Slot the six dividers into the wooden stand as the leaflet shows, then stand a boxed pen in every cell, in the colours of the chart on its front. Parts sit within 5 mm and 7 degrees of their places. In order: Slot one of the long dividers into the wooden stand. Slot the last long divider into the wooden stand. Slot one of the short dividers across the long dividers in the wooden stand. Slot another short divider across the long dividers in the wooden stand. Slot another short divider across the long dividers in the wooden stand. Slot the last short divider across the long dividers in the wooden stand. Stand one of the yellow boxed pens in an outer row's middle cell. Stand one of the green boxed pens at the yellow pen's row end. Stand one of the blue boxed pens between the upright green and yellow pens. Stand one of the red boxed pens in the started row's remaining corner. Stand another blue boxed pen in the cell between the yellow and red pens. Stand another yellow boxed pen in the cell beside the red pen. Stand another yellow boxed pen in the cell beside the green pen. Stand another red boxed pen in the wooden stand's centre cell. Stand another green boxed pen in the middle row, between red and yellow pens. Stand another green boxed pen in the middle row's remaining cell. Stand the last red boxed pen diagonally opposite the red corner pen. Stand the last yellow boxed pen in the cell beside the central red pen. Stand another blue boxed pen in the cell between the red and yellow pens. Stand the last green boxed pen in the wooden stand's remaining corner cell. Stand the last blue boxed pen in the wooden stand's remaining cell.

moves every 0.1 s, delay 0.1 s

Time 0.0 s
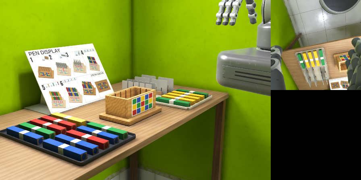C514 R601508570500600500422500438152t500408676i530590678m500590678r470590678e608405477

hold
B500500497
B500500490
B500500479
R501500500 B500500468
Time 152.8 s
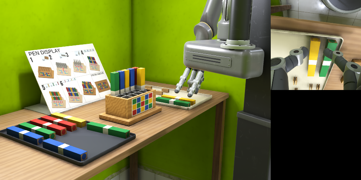C514 R566590612486599503447495415034t500470676i530622659m500528679r470624657e601430583

R500510500t500501500m500498500
R500520500
R499519501
R500512502
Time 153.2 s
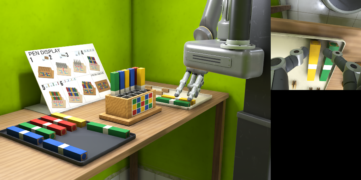C514 R566596612486599503447495415032t500471676i530622659m500526679r470624657e598433586

R505505506
R507500511
R505500507
R501501501
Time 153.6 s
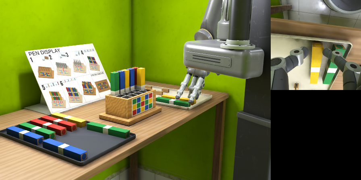C514 R568598615486599504447496415032t500471676i530622659m500526679r470624657e600436588

R498504498
R498507497
R499507498
R500505500
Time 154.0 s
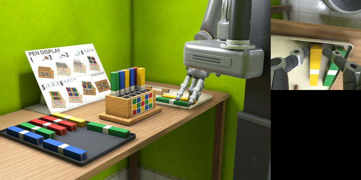C514 R568600614486599504447496415031t500471676i530622659m500526679r470624657e598437590

hold
hold
hold
Rt500505500i500503498m500495500
hold
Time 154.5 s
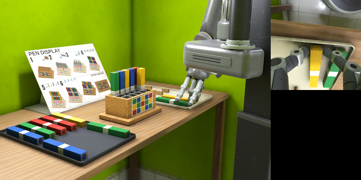C514 R568601615486599504447496415031t500471676i530622659m500526679r470624657e598438591

Rt500501500m500498499
Rt500503499i500498502m500494498r500499501
R498490500t500504498i500493506m500493497r500495504
R496472502m500493498r500493506
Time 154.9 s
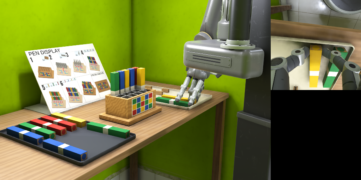C514 R568601615486599504447496415026t500474676i530624657m500523678r470624657e598438591

R493458505t500504499i500493506r500493505
R489452508i500493505r500493506
R482453511i500495504r500493505e506477473
R475458516r500494504
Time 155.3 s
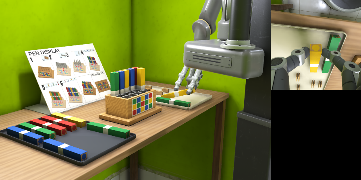C514 R564585617486599504447496415024t500475676i530615665m500522678r470616664e603428580

R468462520i500498501r500497502
R464466522i500501499r500497502
R466466512i500501499r500497502
R470464494499501499500i500497501
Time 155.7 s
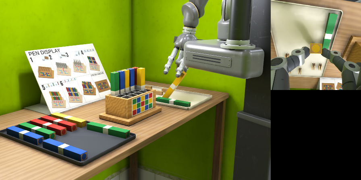C514 R551567625486599504447496415024t500475676i530612667m500522678r470610668e600422574

R474463478499502498500
R475467468499502499500i500495503m500495499
R475471464498502499500i500496502r500499500
R476472462498502498500
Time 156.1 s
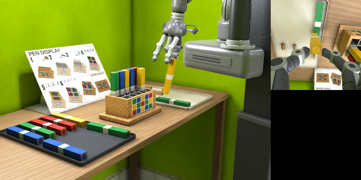C514 R539551617488599503445496416024t500475676i530608669m500522678r470608670e593413562

R475474462498502498500i500498501m500494498r500498501
R473477461498502498500
R472482459498501499500
R471487459
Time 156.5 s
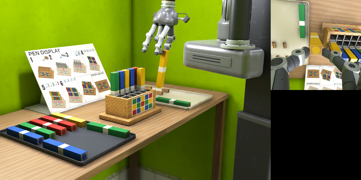C514 R528540600491600502442496418024t500475676i530605671m500522678r470606671e586406545

R470492458499500500500
R469496457
R468499458
R468500458
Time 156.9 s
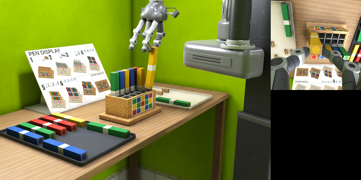C514 R515536581492600501442496419024t500475676i530605671m500522678r470605671e580403534

R468501459
R468501461
R468501471
R469501485
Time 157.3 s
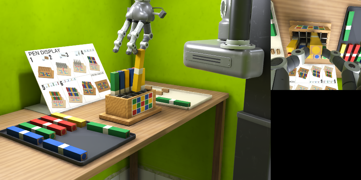C514 R501536563492600501442496419024t500475676i530605671m500522678r470605671e576403533

R475502497
R484501503
R491500503
R496500502
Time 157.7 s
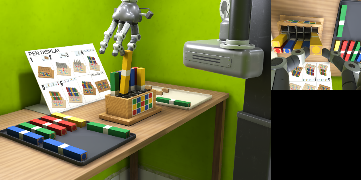C514 R490537559493600500442496419024t500475676i530605671m500522678r470605671e571406543

hold
hold
hold
hold
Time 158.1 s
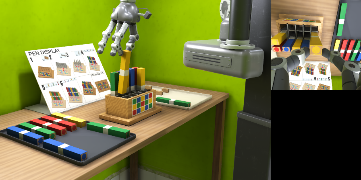C514 R489537560492600500442496419024t500475676i530605671m500522678r470605671e570406544

hold
hold
R496502501
R493504503
R494505503
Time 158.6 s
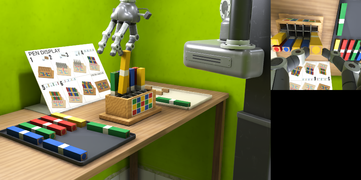C514 R488537560492600500442496419024t500475676i530605671m500522678r470605671e570407545

R497505501
R503506497
R507507495
R504507498
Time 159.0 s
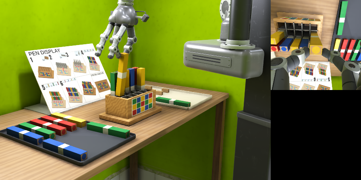C514 R487540560492600500442496419024t500475676i530605671m500522678r470605671e568408547

R498506501
hold
hold
R500500500
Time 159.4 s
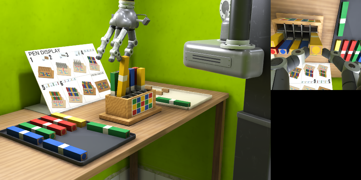C514 R487542560492600500442496419024t500475676i530605671m500522678r470605671e567408548

hold
R499502501
R495512505
R491525509
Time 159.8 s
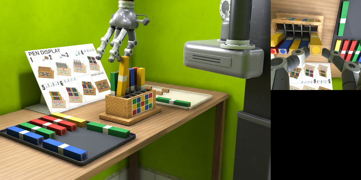C514 R487543560492600500442496419024t500475676i530605671m500522678r470605671e566409549

R491532509
R493531506
R497524503
R499516501
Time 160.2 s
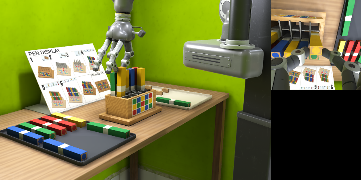C514 R483555563493600500442496419024t500475676i530605671m500522678r470605671e558415559

R500508500
hold
hold
hold
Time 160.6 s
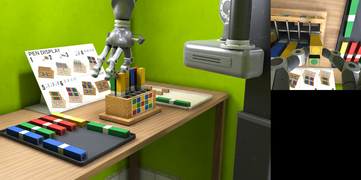C514 R483560564492600500442496419024t500475676i530605671m500522678r470605671e555417561

Rt500503499m500496499
Rt500501500m500499500
Rt500499500m500501500
Rt500498500m500502500
Rt500496500m500503500
Rm500503500
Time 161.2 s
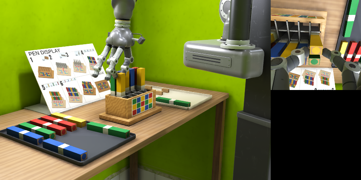C514 R483560564492600501442496419027t500474676i530605671m500524678r470605671e555417560

Ri500505497m500503500r500505497
Ri500511493r500511493
R500498500i500514490r500514490
R500488500i500511492r500512491
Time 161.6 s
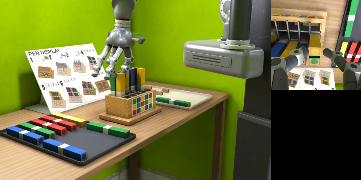C514 R483560564492600501442496419033t500471676i530610668m500527678r470610668e555417560

R498477499i500508494r500509493
R491476492500500501500i500506496
R481483484r500503498
R471497476501499501500
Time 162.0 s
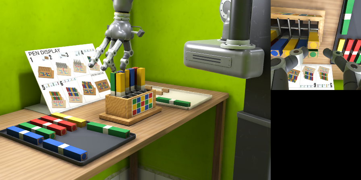C514 R482553563492600501442496419034t500470676i530622659m500527678r470623659e558414557

R466511473
R467522473501499501500r500501499
R471529475i500500499
R473532476500499502500
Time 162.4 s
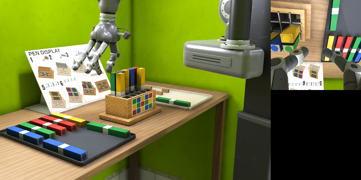C514 R468555551490600502443496418034t500470676i530624657m500527678r470623658e546419556

R472533476501499503500i500501499r500502498
R472533476e463524495
R472533476501499502500
R473533478501499502500
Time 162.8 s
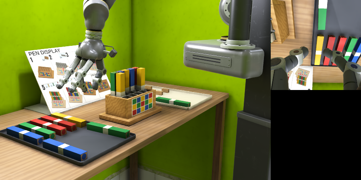C514 R455570540489599503444496417034t500470676i530625656m500527678r470623659e529429555

R474532478501499502500r500503497
R479529482
R485525487500499502500
R491518493
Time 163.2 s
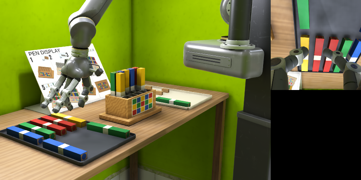C514 R444584531488599504445496417034t500470676i530625657m500527678r470623659e514441550

R495512496
R498506498
R500502500
hold
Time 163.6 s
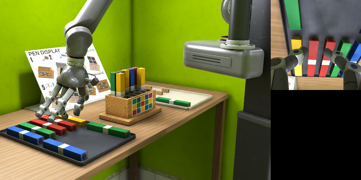C514 R441590529486599504445495416034t500470676i530625657m500527678r470622659e510445548

hold
R500509500500501500500t500501499m500498499r500502498
R500518500t500501500m500499500r500503497
R500518500t500501500m500499500
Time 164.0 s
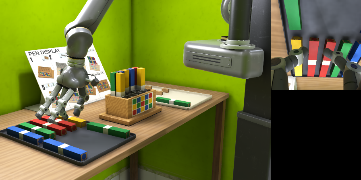C514 R441591529486599504445495417033t500471676i530625657m500527678r470622659e509446548

R501511501r500504496
R504504505
R506501508
R504500506r500504496
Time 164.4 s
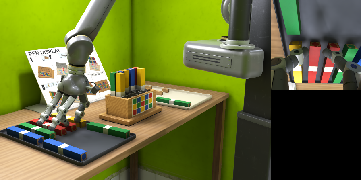C514 R442597530486599504445495417031t500471676i530625657m500526678r470622659e507449547

R501501501
R499506498
R499510498
R499509499
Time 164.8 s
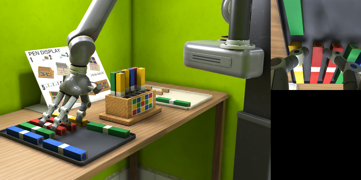C514 R443598531486599504445495417031t500472676i530625657m500526678r470622659e507450548

R499505500
R500501500
hold
hold
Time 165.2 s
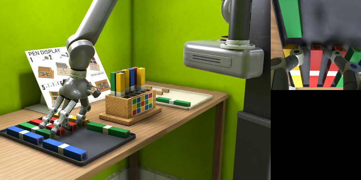C514 R442601530486599504445495417031t500472676i530625657m500526678r470622659e506452547

Rt500504500m500496500r500503497
Rt500505500m500495500
Rm500495500
Rt500502500i500499501m500496499r500503498
R500497500t500503499i500493506m500494498r500499500
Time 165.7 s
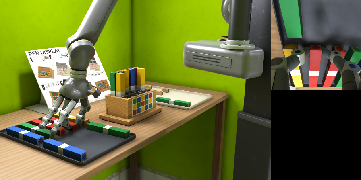C514 R442601530486599504445495417025t500475676i530625657m500523679r470621660e506451547

R499481500r500496503
R498463502t500505499i500492506m500493498r500492506
R497452504i500492506r500492506
R494449505i500492506r500492506
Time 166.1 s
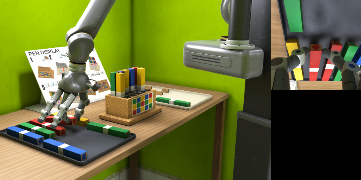C514 R442592531486599504445495417024t500475676i530618663m500522678r470618663e510446548

R488451508i500492505r500492505
R484452513
R488454518i500495503r500495503
R497456521500501499500
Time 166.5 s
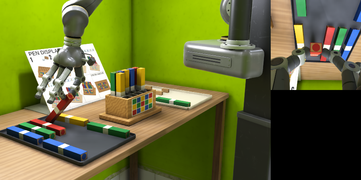C514 R437570534486599504445495417024t500475676i530608669m500522678r470608669e519436551

R516462517
R534470512
R545476507499501499500
R549478503499501498500e541473498
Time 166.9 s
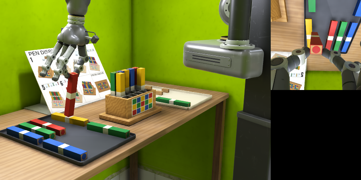C514 R443554542486599504444495417024t500475676i530605671m500522678r470605671e531426552

R549480502
R549481501499501498500
R550481502
R550481505499501498500
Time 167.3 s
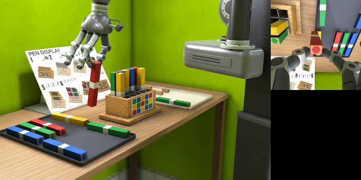C514 R465544543487599503443495418024t500475676i530605671m500522678r470605671e550414549

R548484511
R545488518499501498500
R541492528e525489471
R537496536e517493477
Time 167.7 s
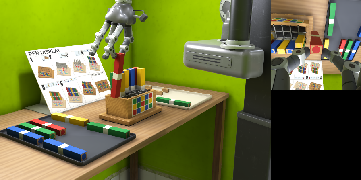C514 R486537547488599502442495419024t500475676i530605671m500522678r470605671e569405537

R532499541e511497490
R527501542
R513502537
R500502531
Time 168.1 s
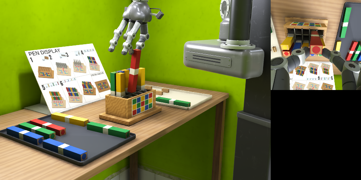C514 R498536562489599502442495419024t500475676i530605671m500522678r470605671e575402531

R494501521
R493500512
R495500505
R497500502
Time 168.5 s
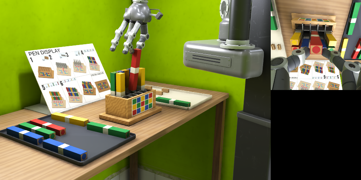C514 R498537574489599501442495419024t500475676i530605671m500522678r470605671e574404539

R499500501
hold
hold
hold
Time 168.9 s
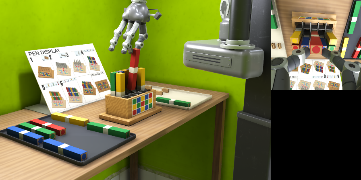C514 R498537575489599502442495419024t500475676i530605671m500522678r470605671e574405540

hold
R499502501
R497504502
R497505502
R499505501
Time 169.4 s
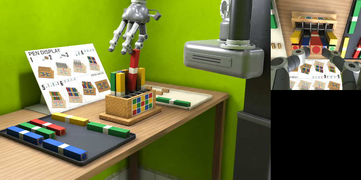C514 R497538575489599502442495419024t500475676i530605671m500522678r470605671e573405542

R504506497
R507507495
R503507497
R498506501
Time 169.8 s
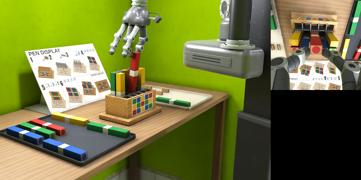C514 R498540575489599502442495419024t500475676i530605671m500522678r470605671e573405543

R497503503
hold
hold
hold
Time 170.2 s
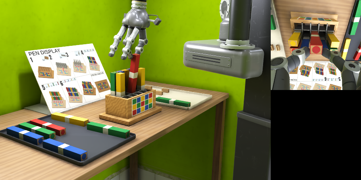C514 R498542575489599502442495419024t500475676i530605671m500522678r470605671e572406545

R494511504
R489523508
R489528508
R493526505
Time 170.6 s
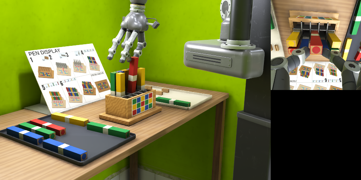C514 R495547577489599502442495419024t500475676i530605671m500522678r470605671e569409551

R497519501
R499513500
R500506500
hold
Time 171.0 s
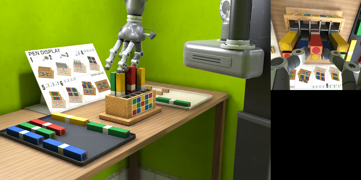C514 R493556578490599502442495419024t500475676i530605671m500522678r470605671e563413558

hold
R500500500
Rt500503499m500496499
Rt500501500m500499500
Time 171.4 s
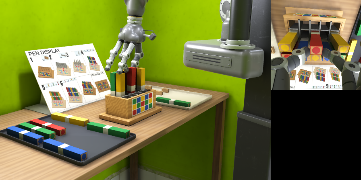C514 R493557578489599502442495419024t500475676i530605671m500522678r470605671e563413558

Rt500499500m500501500
Rt500498500m500502500
Rt500496500m500503500
Rt500496500m500504500
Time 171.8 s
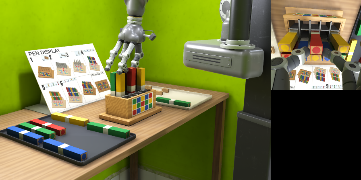C514 R493557578489599502442495419027t500474676i530605671m500524679r470605671e563413558

Ri500505497r500505497
Ri500512492r500512492
Ri500514490m500500499r500514490
Ri500512491r500512491
